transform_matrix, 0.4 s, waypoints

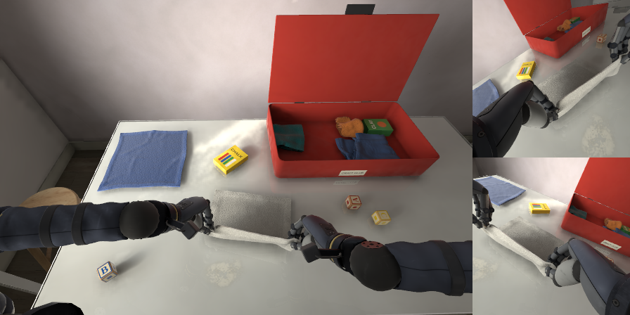R 347 -107 92, -7 32 -94, 99 15 -2, 0, tips 16 43 122, 21 58 125, 5 55 124, -13 53 122, -27 55 109. L 361 117 80, -11 -32 -94, -96 27 2, 0, tips 13 -37 125, 17 -50 125, 4 -50 127, -13 -47 122, -28 -49 110. Base. Head 8 50. Camera 126 11 670, 64 9 -77, 14 -99 0
right matrix: -0.134 0.988 -0.070 0.347 0.934 0.150 0.324 -0.107 0.331 -0.022 -0.943 0.092; gripper: 0.000; thumb: 0.016 0.043 0.122; index: 0.021 0.058 0.125; middle: 0.005 0.055 0.124; ring: -0.013 0.053 0.122; little: -0.027 0.055 0.109
left matrix: -0.248 -0.962 -0.110 0.361 -0.908 0.271 -0.319 0.117 0.337 0.020 -0.941 0.080; gripper: 0.000; thumb: 0.013 -0.037 0.125; index: 0.017 -0.050 0.125; middle: 0.004 -0.050 0.127; ring: -0.013 -0.047 0.122; little: -0.028 -0.049 0.110
base: 0.000 0.000 0.000
head: 0.140 0.873

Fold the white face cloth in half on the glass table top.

right matrix: -0.135 0.971 -0.195 0.386 0.934 0.191 0.301 -0.106 0.330 -0.141 -0.933 0.097; thumb: 0.018 0.058 0.115; index: 0.020 0.045 0.120; middle: 0.004 0.053 0.123
left matrix: -0.177 -0.962 -0.209 0.393 -0.921 0.237 -0.310 0.118 0.348 0.138 -0.927 0.082; thumb: 0.018 -0.064 0.114; index: 0.019 -0.036 0.120; middle: 0.005 -0.040 0.122; ring: -0.013 -0.048 0.122; little: -0.028 -0.050 0.109
